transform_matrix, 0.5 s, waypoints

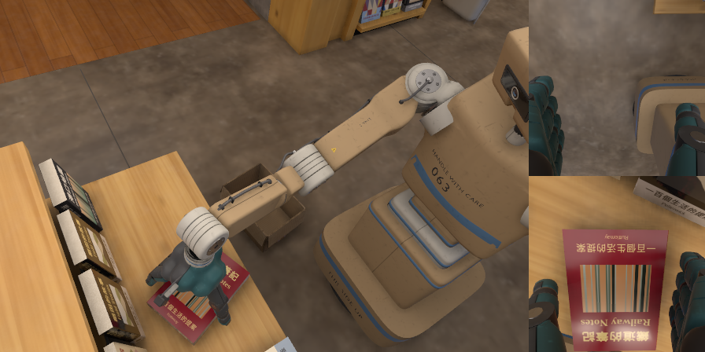R 802 -143 582, 12 3 -99, 37 -93 2, 156, tips 0 -97 180, 43 93 184, 14 93 184, -14 93 184, -43 93 184. L 430 375 614, -10 0 -99, 0 -100 0, 156, tips 0 97 180, 43 -93 183, 14 -93 183, -14 -93 183, -43 -93 183. Camera 896 124 1473, -38 -43 -82, -85 52 12
right matrix: 0.921 0.370 0.123 0.802 0.369 -0.929 0.029 -0.143 0.125 0.019 -0.992 0.582; gripper: 0.156; thumb: 0.000 -0.097 0.180; index: 0.043 0.093 0.184; middle: 0.014 0.093 0.184; ring: -0.014 0.093 0.184; little: -0.043 0.093 0.184
left matrix: 0.995 -0.001 -0.101 0.430 -0.001 -1.000 -0.001 0.375 -0.101 0.001 -0.995 0.614; gripper: 0.156; thumb: 0.000 0.097 0.180; index: 0.043 -0.093 0.183; middle: 0.014 -0.093 0.183; ring: -0.014 -0.093 0.183; little: -0.043 -0.093 0.183

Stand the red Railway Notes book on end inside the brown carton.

right matrix: 0.922 0.371 0.115 0.802 0.371 -0.929 0.021 -0.144 0.114 0.023 -0.993 0.566; thumb: 0.000 -0.096 0.180
